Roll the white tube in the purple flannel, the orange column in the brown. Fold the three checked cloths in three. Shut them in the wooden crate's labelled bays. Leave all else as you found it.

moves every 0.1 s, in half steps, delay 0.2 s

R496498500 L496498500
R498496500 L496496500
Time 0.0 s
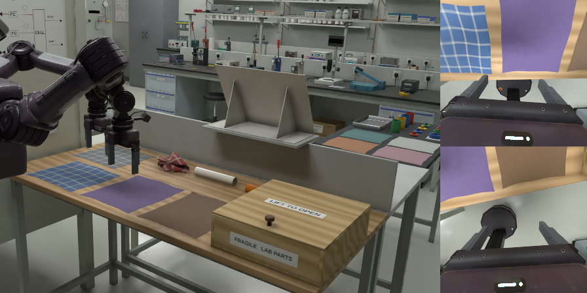C517 R429626602500600500575500434110e432534529 L393633670500600500575500434110e321550685

R498488500e502488506 L498488500e504490500
R496476500e502476506 L498476500e504478500
R496466500e502466506 L496466500e502468500
R496458498e500460504 L496460500e502462500
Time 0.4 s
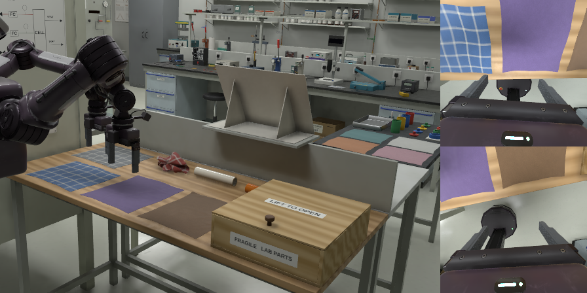C517 R429624602500600500575500434110e432533529 L393631670500600500575500434110e321549685

R496448498e498454504 L496450500e502458498
R496448500e498454504 L496448500e502456498
R498454500e500456506 L498454500e502458498
R498458500e502458506 L498460500e504462498
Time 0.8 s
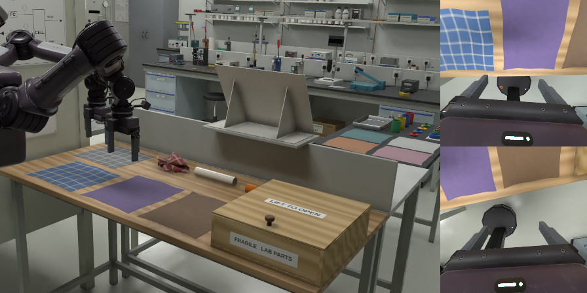C517 R429614602500600500575500434110e431525529 L393622670500600500575500434110e321540685

R498458500e502458506 L498460498e504462500
R496458500e502458506 L496458498e502460500
R496458500e502458506 L496456500e502460500
R496456500e502458506 L496456500e502460500
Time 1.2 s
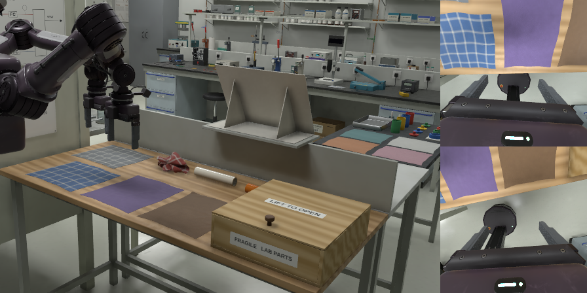C517 R429605602500600500575500434110e431516529 L393612670500600500575500434110e321531684

R496456500e500456506 L496456500e502460498
R496460500e502458506 L496460500e504462498
R496460500e502460506 L496460500e504462500
R498458500e502460506 L498460500e504462500
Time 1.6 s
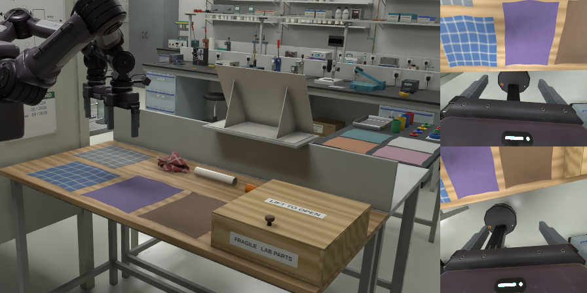C517 R429596602500600500575500434110e431506529 L393603670500600500575500434110e321521684

R498460500e502458506 L498460500e504462500
R496460500e502458506 L496460500e504460500
R496458498e502458506 L496458500e502460498
R496458498e502458506 L496458500e502462500
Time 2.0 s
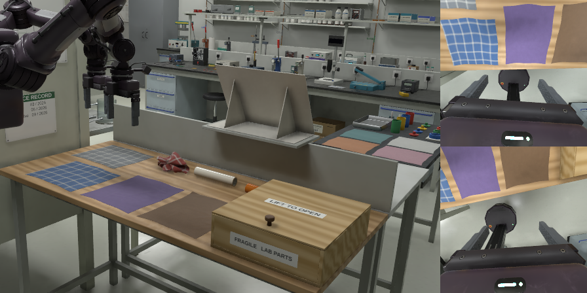C517 R429587602500600500575500434110e431497529 L393594670500600500575500434110e321513685

R496458500e501456508 L496460500e504462500
R496464500e503458510 L496464500e504462500
R496474500e505466510 L496474498e504468500
R496484500e503480508 L496486498e504484500
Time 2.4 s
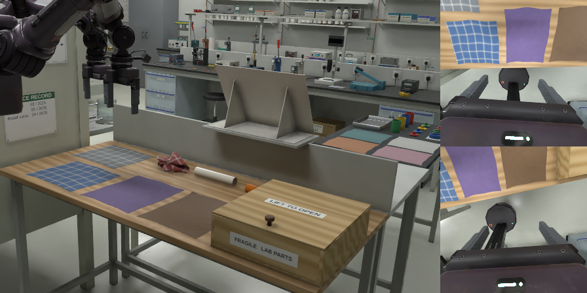C517 R429578602500600500575500434110e431488529 L393585670500600500575500434110e321504685

L496494500
hold
hold
hold
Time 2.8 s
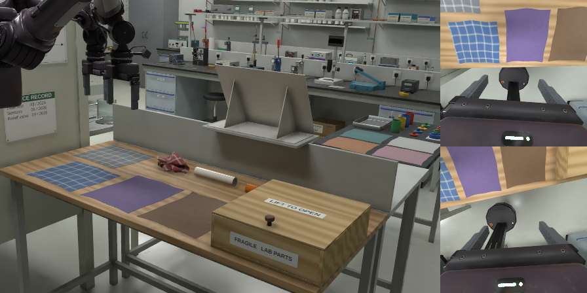C517 R429576602500600500575500434110e432484529 L393583670500600500575500434110e322499685

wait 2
B504497501
B510493502
B516489502
B521485503
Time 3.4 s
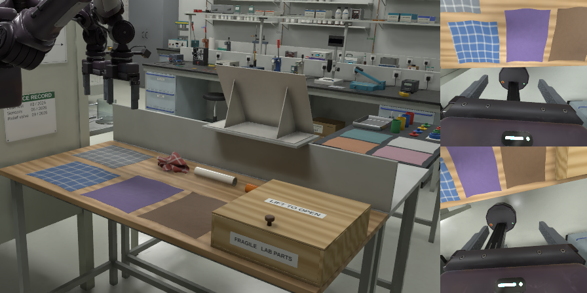C517 R429575602500600500575500434110e433484530 L393583670500600500575500434110e322499685

B526481504
B530478505
B534476506
B538473507
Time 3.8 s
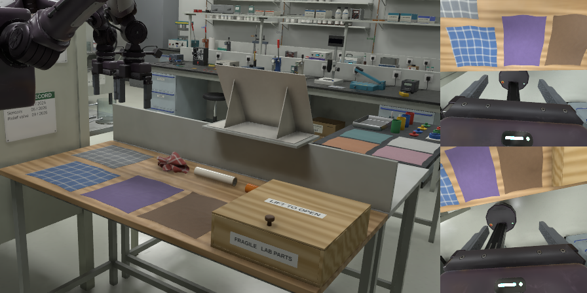C517 R440576606500600500576500435110e444483534 L403583674500600500576500435110e332499687

B542471507
B544469507
B546467507
B548466508
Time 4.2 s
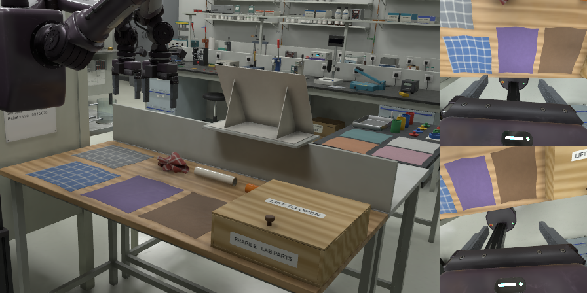C517 R459575613500600500577500436110e464484541 L421583679500600500577500436110e349499692

B549466508
B548466508
B547466508
B546467508
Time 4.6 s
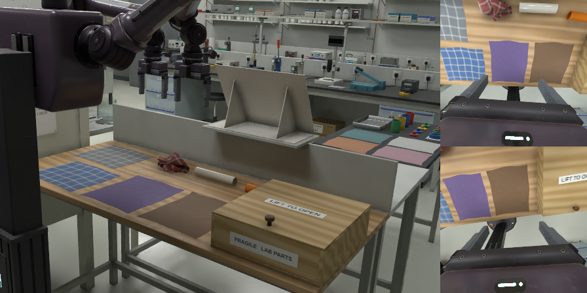C517 R484576622500600500578500438110e490484550 L444583688500600500578500438110e372499699

B545468507
B542470507
B539473507
B536475506
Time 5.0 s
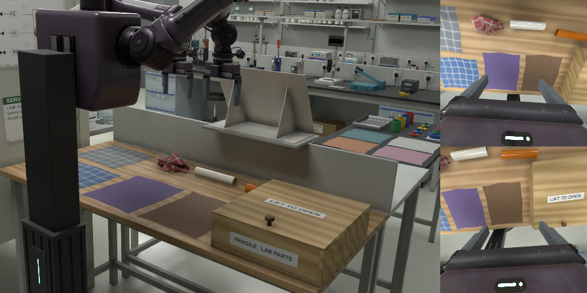C517 R507576632500600500580500440110e515484560 L465583697500600500580500440110e393499706

B531477505
B526481504
B522485504
B517488503
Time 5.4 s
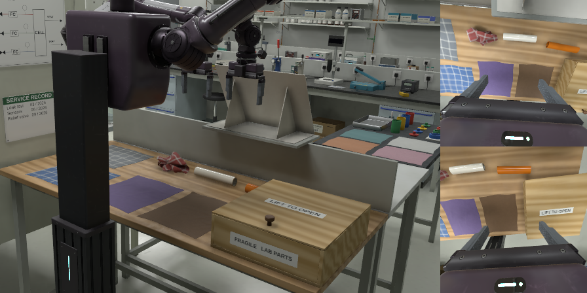C517 R525576640500600500581500441110e534484568 L483583704500600500581500441110e409499712

B511492502
B505496501
hold
hold
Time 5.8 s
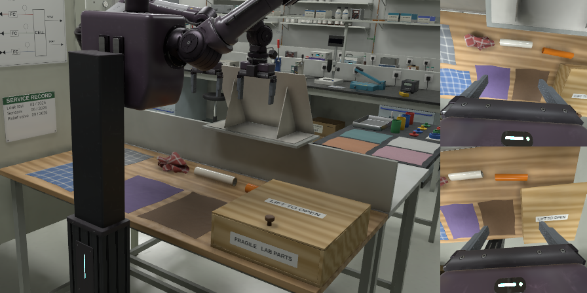C517 R534576644500600500582500442110e544484572 L491583708500600500582500442110e417499715

hold
hold
hold
hold
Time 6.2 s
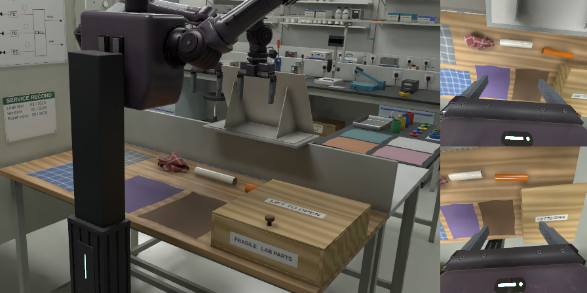C517 R533575644500600500582500442110e544484572 L490582707500600500582500442110e418499715

hold
hold
hold
hold
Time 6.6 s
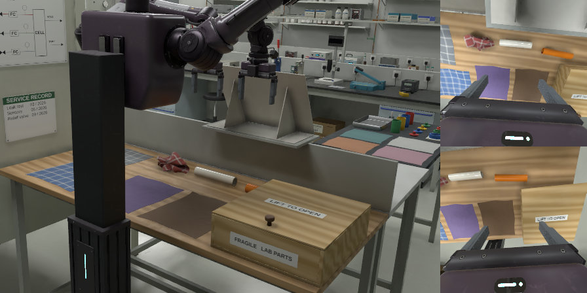C517 R534576644500600500582500442110e544484572 L491583708500600500582500442110e418499715

hold
R502500496 L498500500
R509502493498502498500
R513502487498504496500e494492502
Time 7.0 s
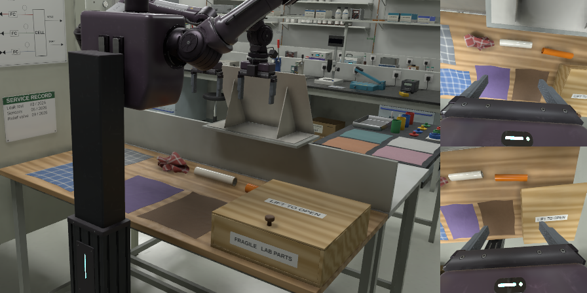C517 R534575644500600500582500442110e544484572 L490583708500600500582500442110e418499715

R517502481498506496500e490490495
R522502478498506494500e490490493
R528504472497506492500e491490491
R535504464497508492500e487490489
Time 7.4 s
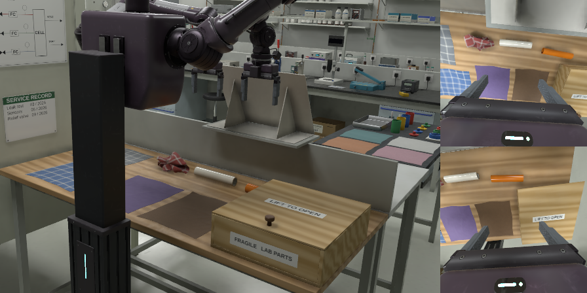C517 R537576641502600499580498440110e543483570 L491583708500600500582500442110e418499715

R539506459497512492500e485490485
R542506453497512492500e483488483
R542504447495514490500e481488481
R543504441495516490500e482490479
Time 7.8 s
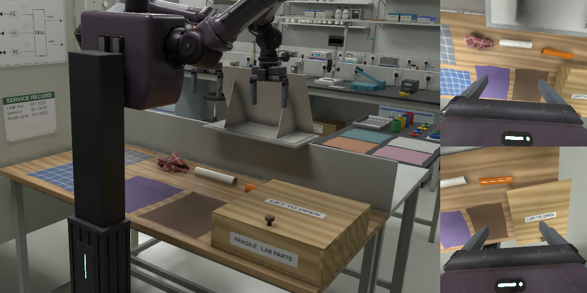C517 R546578634507600497575492435110e540481566 L491583708500600500582500442110e418499715

R543506435495516492500e480492474
R541506429495516492500e478492472
R538506423495518492500e476494470
R532508418496518494500e476496468
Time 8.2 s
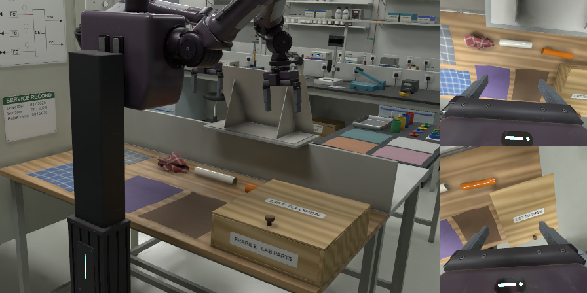C517 R556580621513599492567485427110e536480559 L491583708500600500582500442110e418499715

R527512414496520494500e474500466
R519514411496520496500
R511516411496520498500
R503520412496520498500e477510464
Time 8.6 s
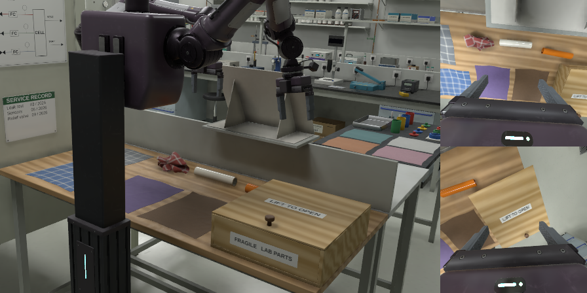C517 R564582603516598487555480419110e529479550 L491583708500600500582500442110e418499715

R494528417498518500500e481516462
R486536425500510504500e483518465
R481544434501498508500e486520469
R478554448503488510500e492520475
